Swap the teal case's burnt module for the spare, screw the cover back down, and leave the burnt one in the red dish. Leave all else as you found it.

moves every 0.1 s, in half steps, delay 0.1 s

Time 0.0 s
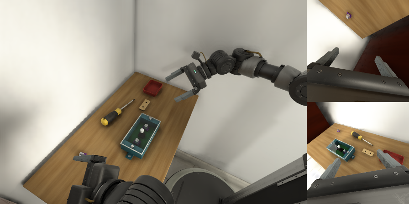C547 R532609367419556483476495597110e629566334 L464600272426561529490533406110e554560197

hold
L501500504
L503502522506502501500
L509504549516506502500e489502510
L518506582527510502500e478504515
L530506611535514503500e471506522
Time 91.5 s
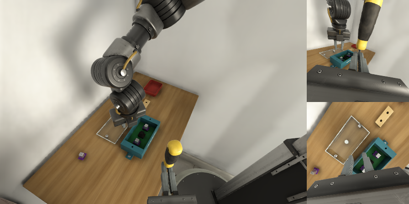C547 R492629336499596528593491535027e513531367 L522606290494500600600500506004e565557195

R544502468531594506500e477490378
R538500470532586510500e487492383
R529500478527564508500e499496407
R520500485519542505500e505498433
R511500492508522503500
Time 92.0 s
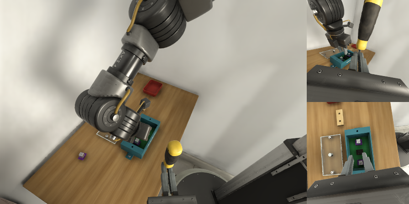C547 R502630328520588544592498461027e509530339 L522606290494500600600500506004e565557195

hold
hold
hold
hold
R500500500
hold
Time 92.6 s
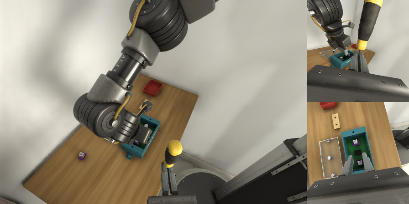C547 R503630328522587544590500456027e509530335 L522606290494500600600500506004e565557195

hold
R503506504502500500503
R503514508
R505520509e503502494
R506524513e501500494
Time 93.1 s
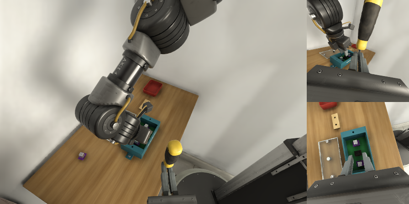C547 R504632329523586545590500456030e510531334 L522606290494500600600500506004e565557195

R506524513500500502496e503502494
R504520512
R503514508
R503510504
R502506502
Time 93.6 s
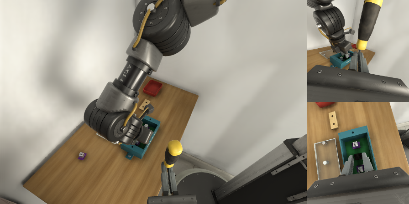C547 R505637332522586545590501456026e511532333 L522606290494500600600500506004e565557195

hold
hold
R500500502500500500473
hold
hold
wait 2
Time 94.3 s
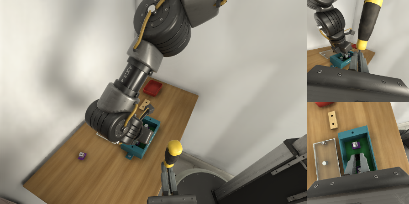C547 R505638332522586545590501456012e512533333 L522606290494500600600500506004e564557195

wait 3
R500496500
R500490500
R500484498
R500478498e485482506
R500480498e484482504
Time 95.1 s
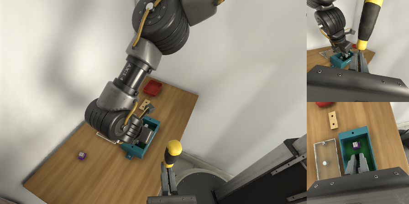C547 R505637332522587545590501456012e511532334 L521606290494500600600500506004e565557195

R500488500e490488503
Re496494501
hold
hold
hold
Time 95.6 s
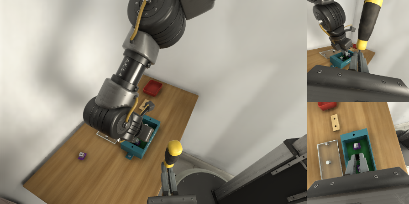C547 R505634332522586545590501456012e508529335 L522606290494500600600500506004e564557195

R502490502
R503482508
R503474524e477474538
R506468546e474466556
R510470571e474462574
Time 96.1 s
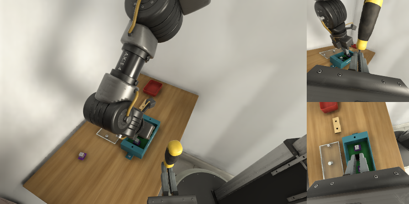C547 R505631334521587545590501456012e506526339 L522606290494500600600500506005e565557195

R515478589e481464583
R518486598e492472590
R518492602e503480591
R517498605e511486591
R517500603e521492590
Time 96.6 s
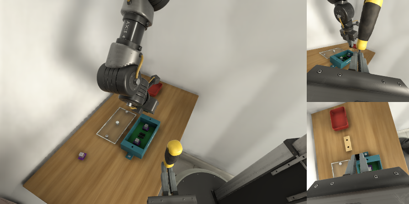C547 R509625357522586545590501456012e502518362 L522606290494500600600500506005e565557195

R516504601e524492583
R516506601
R518510600
R516514599
R515520595e539506561
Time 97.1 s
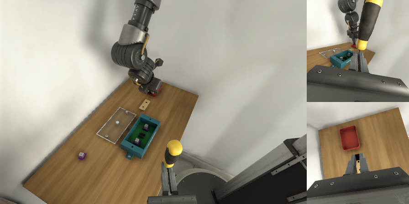C547 R514627385522586545590501456012e509515384 L522606290494500600600500506005e565557195

R514522585500500500500
R511520567
R506514542
R503508518
R501502504
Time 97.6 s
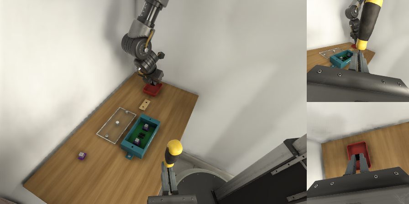C547 R517632405522586545590500455012e516517395 L522606290494501600600500506005e565557195

hold
hold
R500506500
R500514500
R500524500
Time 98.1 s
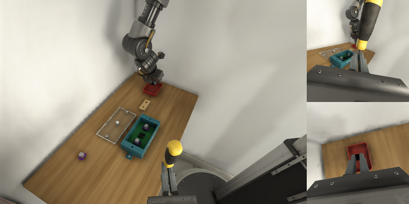C547 R517633405522586545590500456012e517517395 L522606290494500600600500506005e565557195

R502528498498500500500
R502526498
R500518500
R500512500
R500508498
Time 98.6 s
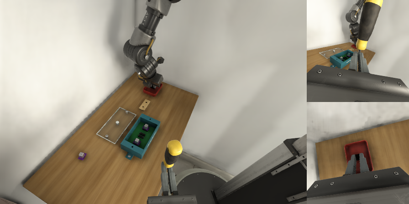C547 R517639405522587545590500455012e518522392 L522606290494500600600500506005e565557195

hold
hold
hold
R500500500500500500515
hold
hold
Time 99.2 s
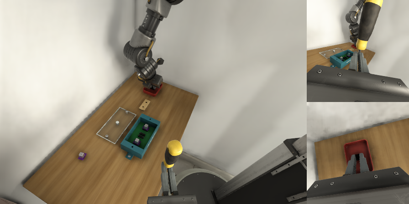C547 R517640405522587545590500456012e518523391 L522606290494500600600500506005e565557195

hold
hold
hold
R500492500
R497484496500498500500
R490474483496492499500
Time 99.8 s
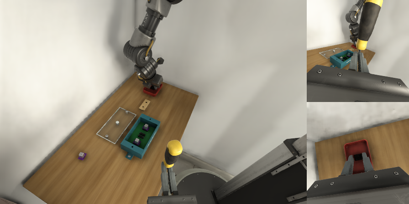C547 R517639405522587545590500456027e518522391 L522606290494500600600500506005e565557195

R477468465492482497500
R464470443490470497500
R451478424486462498500e477484483
R443484411483456496500e476490473
R443490409485452496500
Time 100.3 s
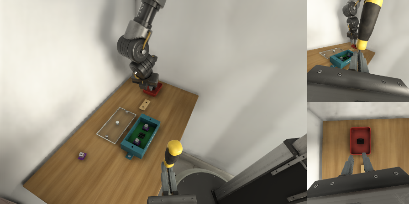C547 R508632391513591540598495479027e513516391 L522606290494500600600500506005e565557195

R440496405488452498500
R440498405488452500500
R438498406488450500500
R440498407490450501500
R438500404492450503500
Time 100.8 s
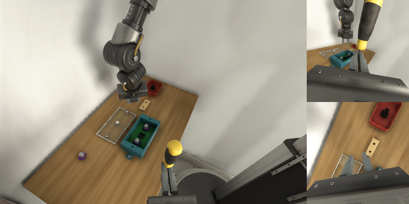C547 R491631366498595532596493526027e506515379 L522606290494500600600500506005e565557195

R440500405494452503500e484506444
R442500407494452503500
R442502407495450505504
R440502405497450506500
R440502405499450506500e495510436
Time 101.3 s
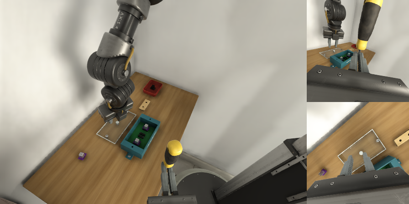C547 R475632341482596522574498567031e501516363 L522606290494500600600500506005e565557195

R440502405501450508497
R442502407501452508500e500514429
R443502409503452508507e507516432
R448504418503456510500e512520440
R461504437503468508500e514518454
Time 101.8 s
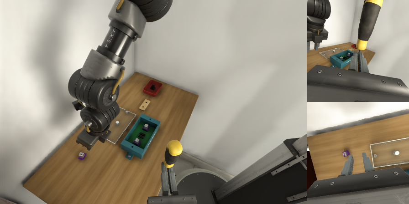C547 R459632315468594513537500593028e501519344 L522606290494500600600500506005e565557195

R476502459501480506500
R489500481501490504500
R497500496500496502500
hold
hold
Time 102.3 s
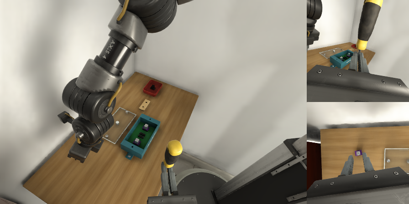C547 R454633308463593509524500597028e503521336 L522606290494500600600500506005e565557195

hold
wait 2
R498508502500500500503
R496516503500502500500
R496522501
R494526501
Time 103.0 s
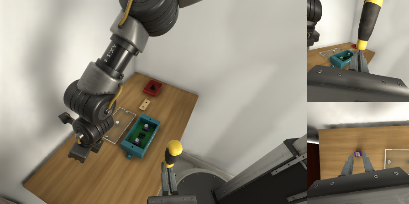C547 R454635308464593509525500597028e504523335 L522606290494500600600500506005e565557195

R494526503500502500503
R494522501500502500503
R494514501500500500495
R496508501
R498504502
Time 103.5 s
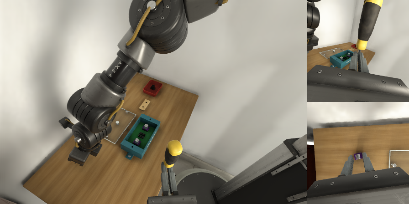C547 R452641309464593510526500597026e509529328 L522606290494500600600500506005e565557195

hold
R500500500
R500500500500500500474
hold
hold
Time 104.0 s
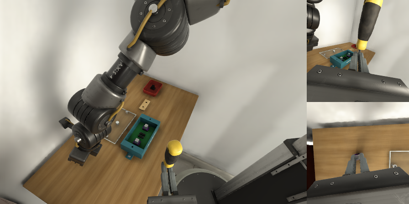C547 R452641309464593510526500597012e510530328 L522606290494500600600500506005e565557195

hold
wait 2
R500492500
R502480500500498500500
R509462505500488498500
R520448511501474496500
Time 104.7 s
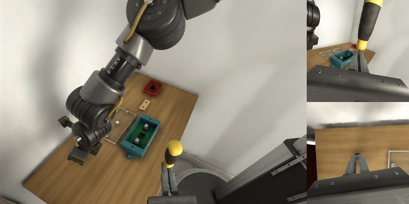C547 R453638308464593509524500597012e508528330 L522606290494500600600500506005e565557195

R539438519501458492500e454432603
R560440526501446490500e466434614
R577452534499438490500e485448621
R592468539499436492500e503468621
R597484541497434494500e523492620
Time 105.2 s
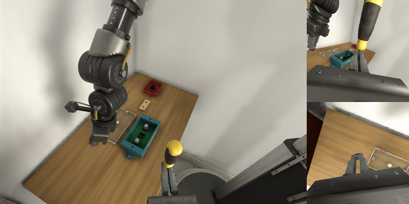C547 R467624315469595495479499598012e498511357 L522606290494500600600500506005e564557195

R599498543498432498500e536504614
R597510541496434501500e545510603
R599518541494434503500e554520595
R590526538493438505500e558526583
R582532535493444505500e560530568
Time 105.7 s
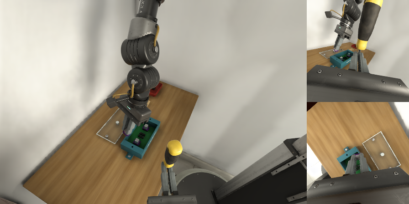C547 R493625326478594476427501568012e508512385 L522606290494500600600500506005e565557195

R560536526495458505500e546528542
R537536517497472505500
R517530508498486502500
R506520503 L500500498
R500510500
